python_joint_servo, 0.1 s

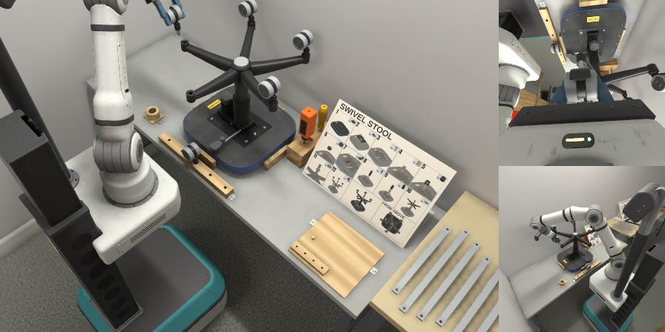R joints -43 26 81 -25 97 -45, 480 269 1111, 1 -56 -83, 100 2 1, 46. Torso joints 454. Base. Camera -239 -814 1965, 43 44 -79, 72 -70 0
arm.servo_j([-0.756, 0.450, 1.417, -0.433, 1.689, -0.788])
arm.gripper.move(0.046)
torso.move(0.454)
base.move(0.000, 0.000, 0.000)

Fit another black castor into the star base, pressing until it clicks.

arm.servo_j([-0.721, 0.411, 1.492, -0.445, 1.642, -0.802])
arm.gripper.move(0.037)
